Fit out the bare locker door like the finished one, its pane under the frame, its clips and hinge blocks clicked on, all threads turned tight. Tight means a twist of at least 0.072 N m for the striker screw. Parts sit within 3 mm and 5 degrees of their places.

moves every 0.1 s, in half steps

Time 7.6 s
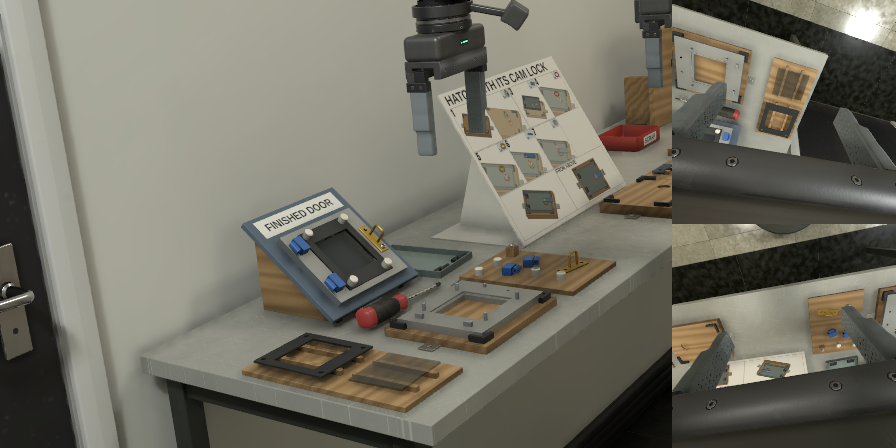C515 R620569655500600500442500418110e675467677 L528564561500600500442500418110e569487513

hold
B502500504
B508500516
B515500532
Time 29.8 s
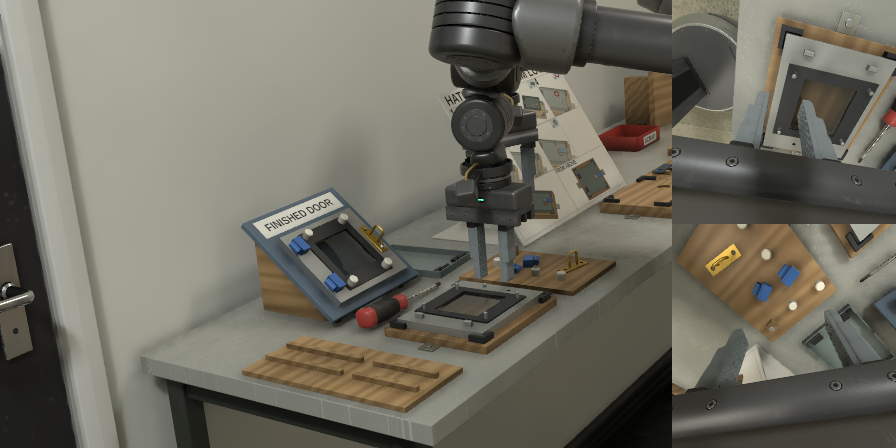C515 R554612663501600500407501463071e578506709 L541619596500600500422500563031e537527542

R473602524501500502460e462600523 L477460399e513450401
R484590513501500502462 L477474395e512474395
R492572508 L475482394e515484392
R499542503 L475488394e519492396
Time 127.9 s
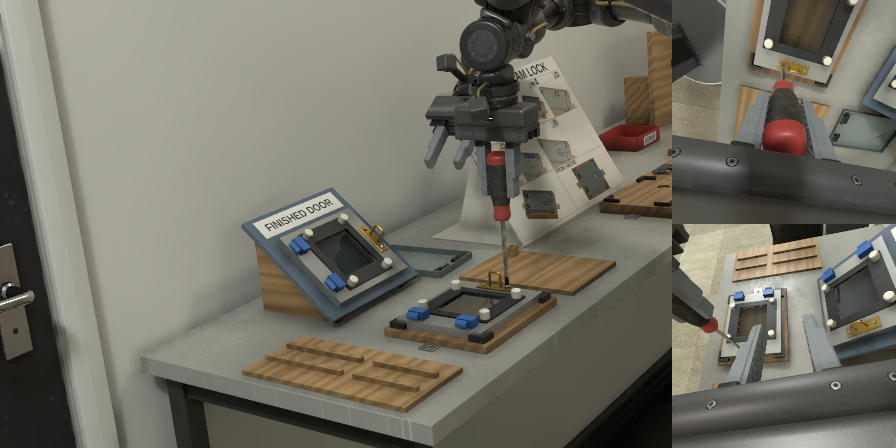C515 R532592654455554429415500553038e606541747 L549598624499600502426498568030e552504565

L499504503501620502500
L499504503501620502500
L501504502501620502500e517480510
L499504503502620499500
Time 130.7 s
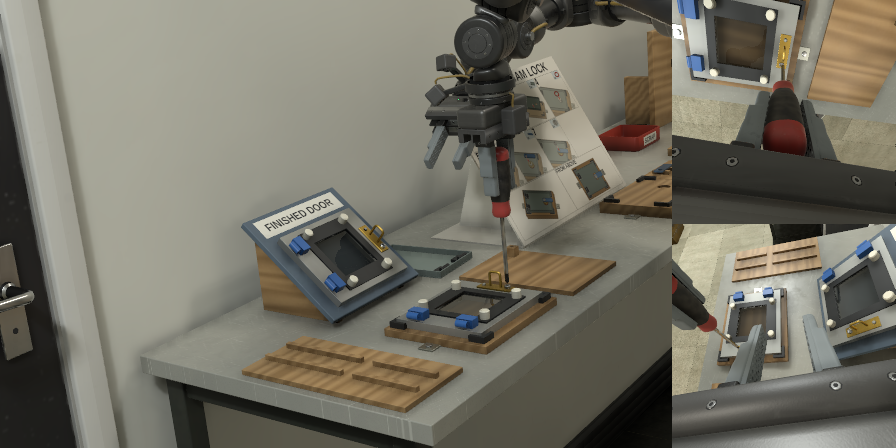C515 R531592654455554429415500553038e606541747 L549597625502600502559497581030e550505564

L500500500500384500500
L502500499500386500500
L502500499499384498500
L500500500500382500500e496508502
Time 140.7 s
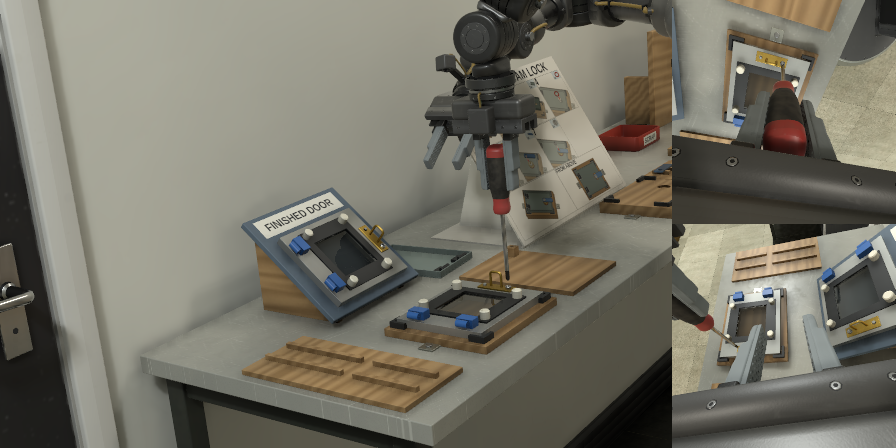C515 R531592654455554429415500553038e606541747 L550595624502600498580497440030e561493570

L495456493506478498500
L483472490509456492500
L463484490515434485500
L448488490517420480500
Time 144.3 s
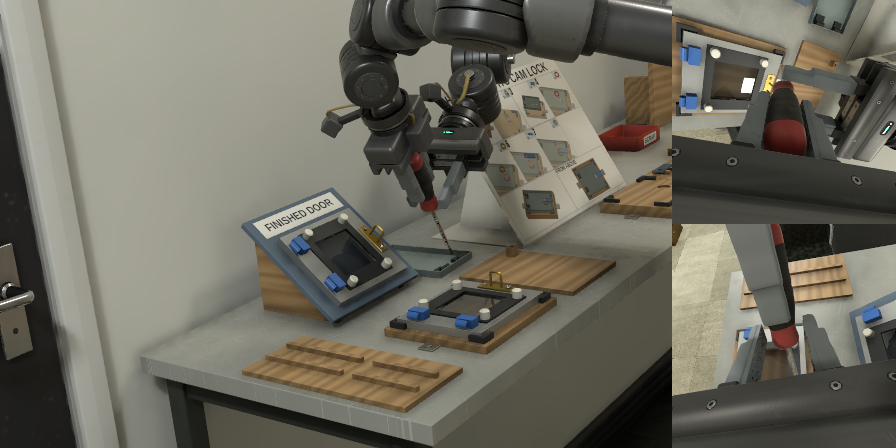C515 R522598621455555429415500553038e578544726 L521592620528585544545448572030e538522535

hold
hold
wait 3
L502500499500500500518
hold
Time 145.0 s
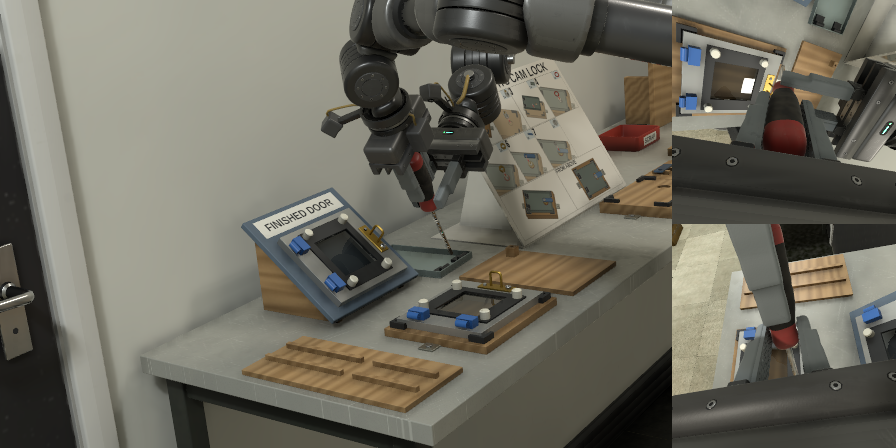C515 R522598621455555429415500553027e578544726 L521592620528585544545448572030e538522535

hold
hold
R502498499
hold
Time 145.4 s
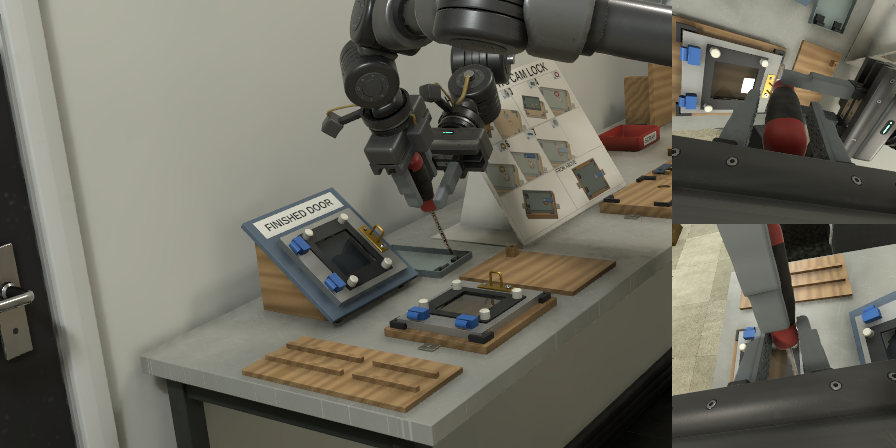C515 R522598621455555429415500553027e578544726 L522592620528585544545448572048e538522535

L495486493
L488462481
L480440469
L477426462
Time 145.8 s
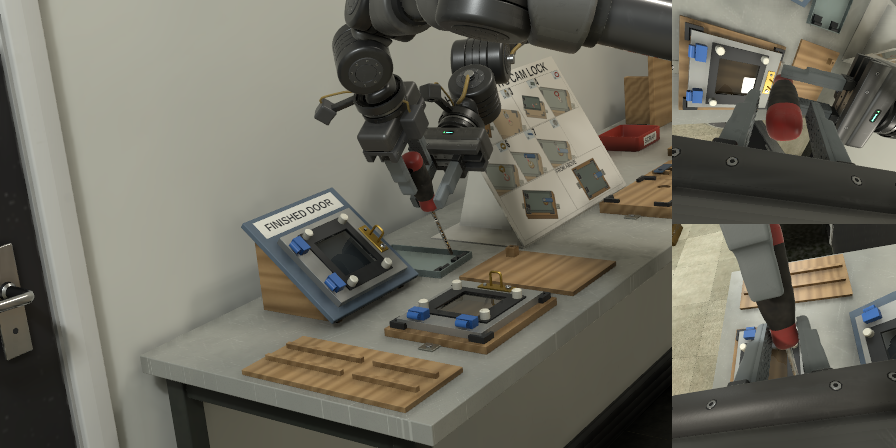C515 R522598621455555429415500553027e578543726 L519585616528585544545448572048e539518533

R491510504508500492500 L475426452
R471530512525502481500 L476442438e522454471
R456544519538504471500e454434426 L480464432
R455552521548506465500e445428400 L485484435
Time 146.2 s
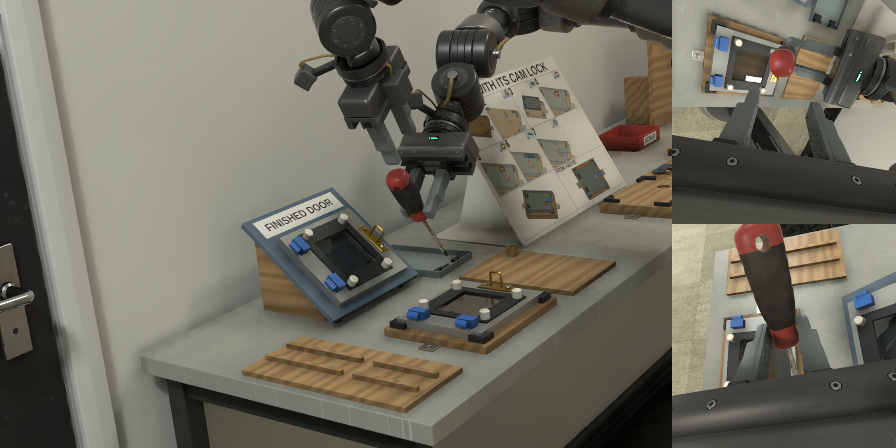C515 R517603623462570439416502554027e572536718 L515573605527586544545448572048e543509526

R464552522553508462500 L491498454
R471556523555508461500 L498502479
R478562525556508463500
R482574525556508463500
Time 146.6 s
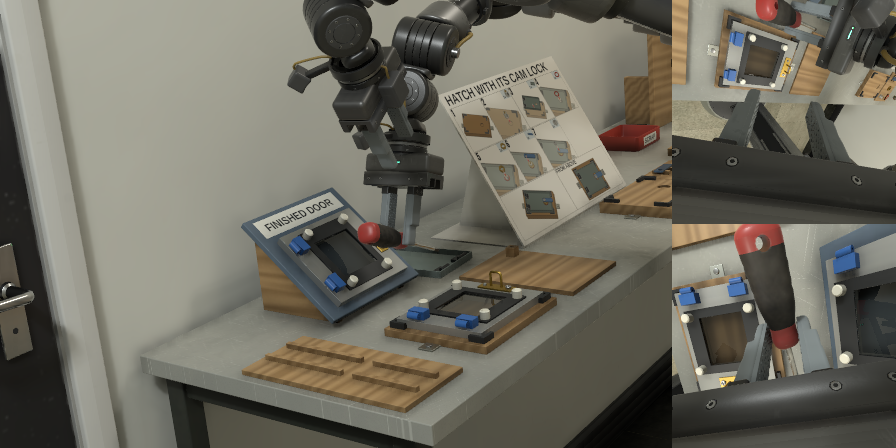C515 R510616628484595473420503559027e561527690 L513572598528585544545448572048e544508522

R490580517548506471500
R497582508533504480500
R500574504519502490500
R502562506509502496500
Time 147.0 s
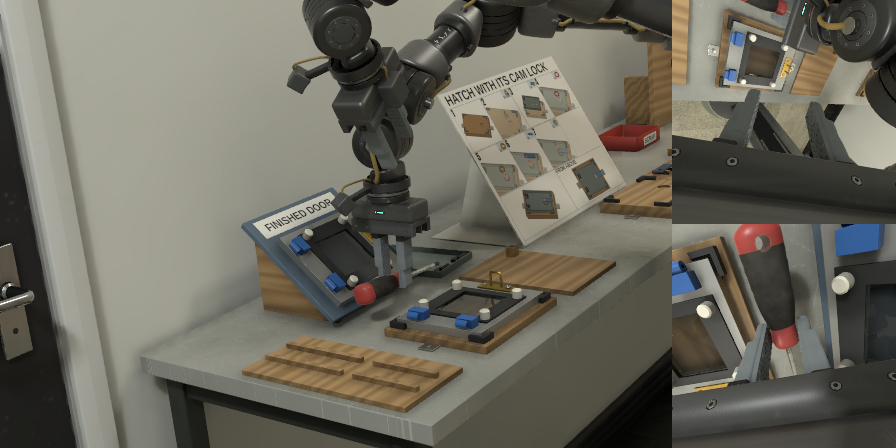C515 R509632630499600499422500563027e555536666 L513572598528585544545448572048e544508523

R502546504
R503534501
R500520500
hold
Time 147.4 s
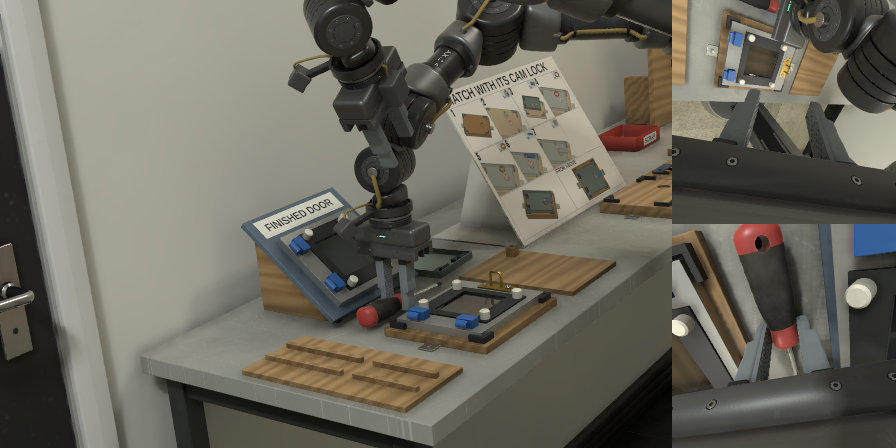C515 R509639631499600500423499563027e554541664 L514572599528586544545448572048e544508523

hold
hold
hold
hold
L497500499
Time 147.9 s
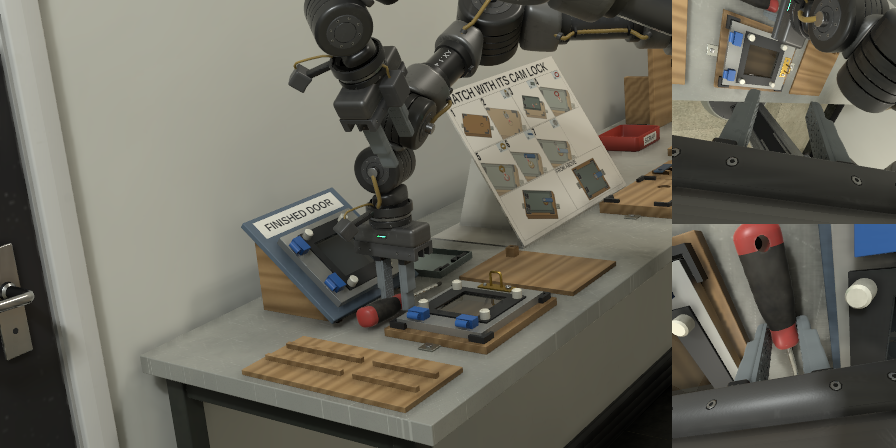C515 R509639631499600501423499563027e554541664 L514572599528585544545448572048e544508523

L496500500
L496500500
hold
hold
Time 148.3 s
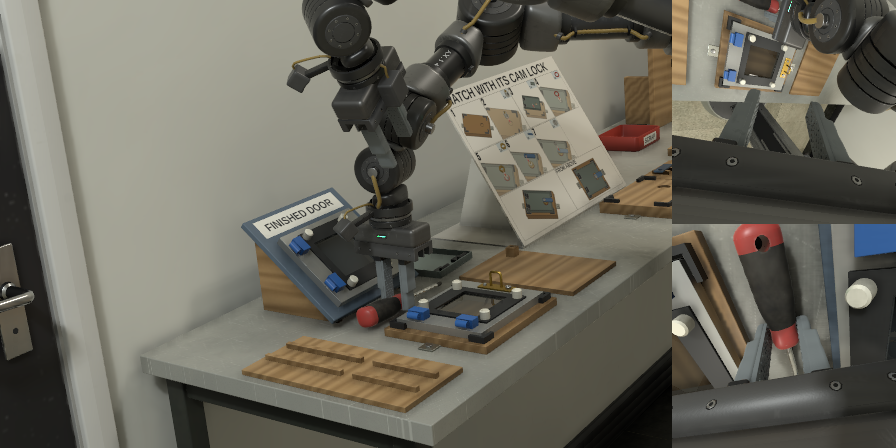C515 R509639631499600501423499563027e554541664 L513572598528585544545448572048e544508523

R499506498498498501511
hold
hold
hold
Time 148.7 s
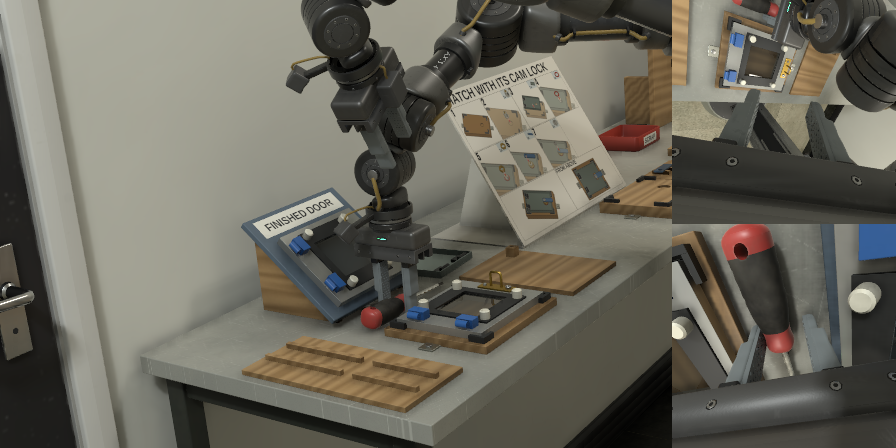C515 R509640631499600500422499563038e554542664 L513572599528585544545448572048e544508523

R502492499500500500500
R502466499
R500438500
R501418502
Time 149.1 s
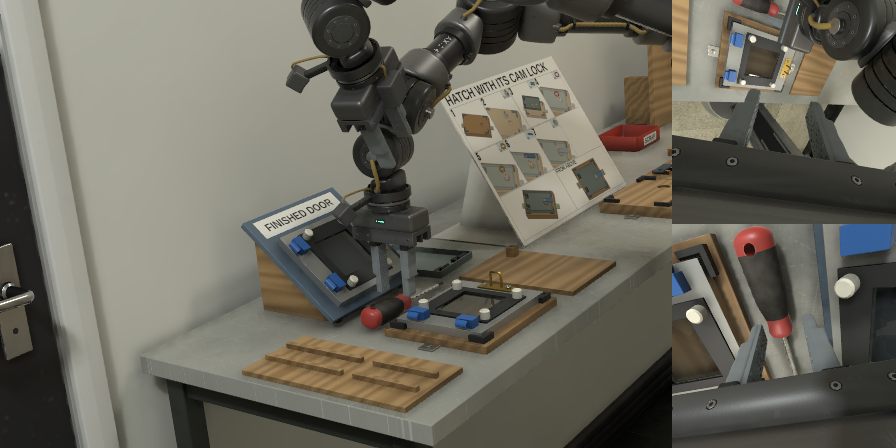C515 R509629631499600500422499563038e555534666 L513572598528585544545448572048e544508523

R503408501
R502416499
R500434500
R500462500
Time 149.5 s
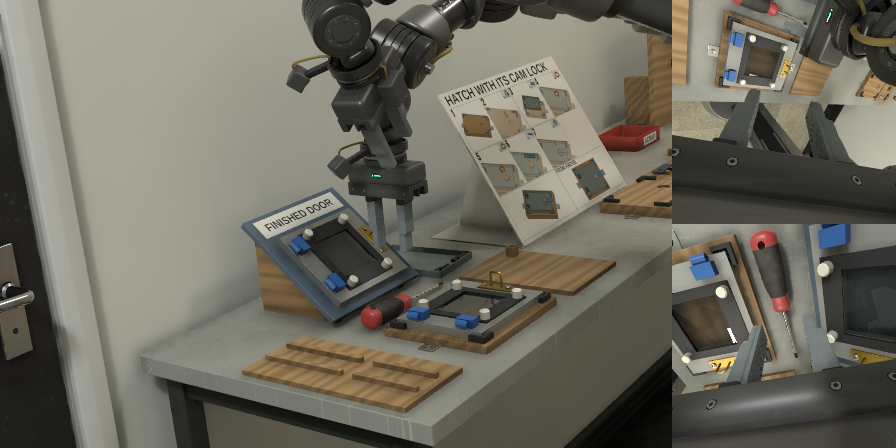C515 R509615631499600500422499563038e557525666 L513572598528585544545448572048e544508523

hold
hold
hold
hold
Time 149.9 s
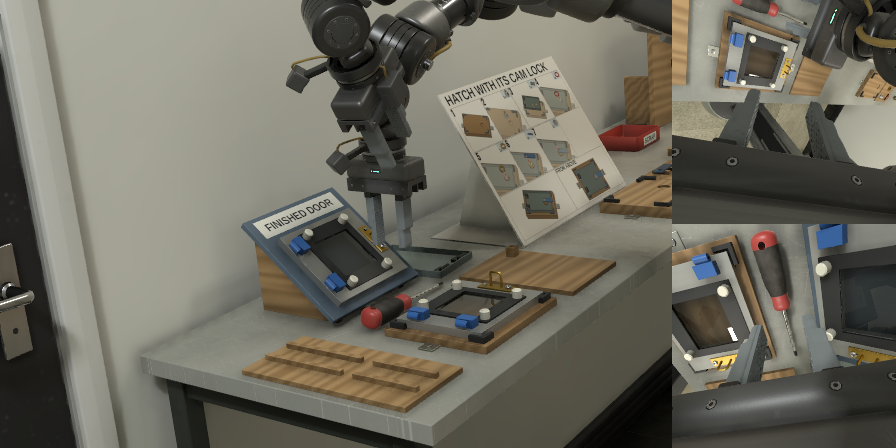C515 R509615631499600500422499563038e558524666 L513572599528585544545448572048e544508523

hold
hold
hold
hold
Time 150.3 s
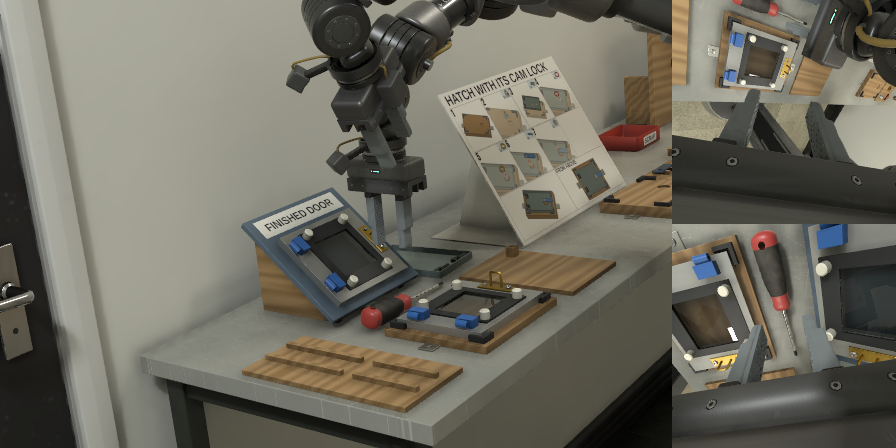C515 R509615631499600500422499563038e557524666 L513572599528585544545448572048e544508523

hold
hold
hold
hold
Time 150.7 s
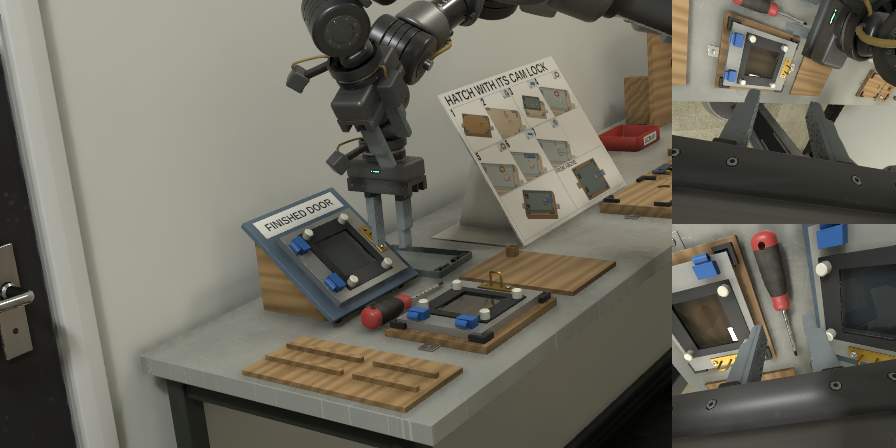C515 R509615631499600500422499563038e557524666 L513572599528585544545448572048e544508523

done
